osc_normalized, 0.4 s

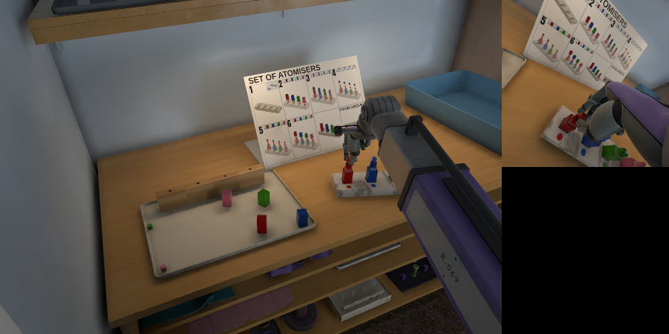R 617 -401 906, 0 0 -100, 76 -65 0, 4, tips 15 38 122, 24 60 122, 6 54 123, -8 29 68, -17 31 60. Base. Camera 170 331 1466, 63 -52 -57, -66 -75 -5

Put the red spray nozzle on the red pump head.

[0.000, 0.000, 0.000, 0.000, 0.000, 0.000, 0.86, -0.011, -0.020, 0.006, 0.002, 0.025, 0.007, 0.001, 0.005, -0.004, 0.000, 0.000, 0.000, 0.000, 0.000, 0.000, 0.000, 0.000, 0.000]
